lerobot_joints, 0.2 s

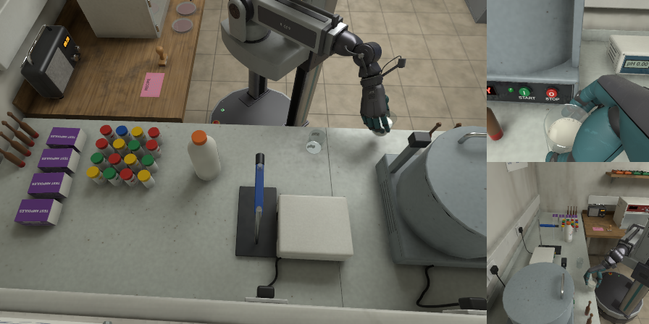R joints -94 95 8 -25 -51 85, 48 654 90, -29 51 -81, 87 49 -1, 49, tips 15 13 123, 21 76 123, 4 78 123, -12 74 119, -27 71 107. Torso joints 584. Camera 763 770 887, -30 -36 -88, -74 67 -2
{"j1.pos": -93.7, "j2.pos": 94.8, "j3.pos": 7.9, "j4.pos": -25.2, "j5.pos": -51.3, "j6.pos": 84.6, "grip.pos": 53, "thumb_x.pos": 14.7, "thumb_y.pos": 12.7, "thumb_z.pos": 122.6, "index_x.pos": 21.4, "index_y.pos": 75.7, "index_z.pos": 123.3, "middle_x.pos": 3.9, "middle_y.pos": 77.6, "middle_z.pos": 123.4, "ring_x.pos": -12.4, "ring_y.pos": 74.2, "ring_z.pos": 119.2, "little_x.pos": -27.1, "little_y.pos": 71.5, "little_z.pos": 107.3, "t1.pos": 584.4}

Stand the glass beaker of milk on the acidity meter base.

{"j1.pos": -92.6, "j2.pos": 95.1, "j3.pos": 8.9, "j4.pos": -25.8, "j5.pos": -52.0, "j6.pos": 85.4, "grip.pos": 37, "thumb_x.pos": 14.8, "thumb_y.pos": 15.2, "thumb_z.pos": 121.6, "index_x.pos": 20.8, "index_y.pos": 71.0, "index_z.pos": 123.1, "middle_x.pos": 3.9, "middle_y.pos": 75.7, "middle_z.pos": 123.3, "ring_x.pos": -12.4, "ring_y.pos": 74.1, "ring_z.pos": 119.2, "little_x.pos": -27.1, "little_y.pos": 71.3, "little_z.pos": 107.3, "t1.pos": 584.5}
